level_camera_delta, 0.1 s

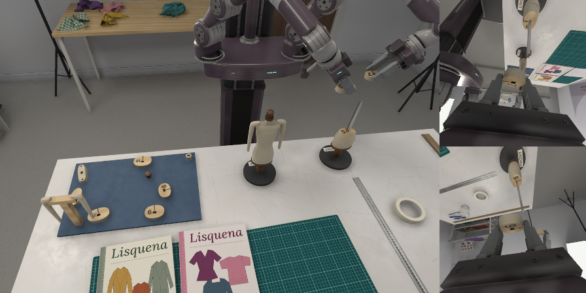R 433 552 796, 67 74 4, -6 1 100, 45. L 551 555 874, -67 74 -4, 6 0 -100, 43. Base. Camera 975, 1 73 68, 100 -1 0

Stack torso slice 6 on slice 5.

R499500500500500500495 L499500500500500500495 B491533515
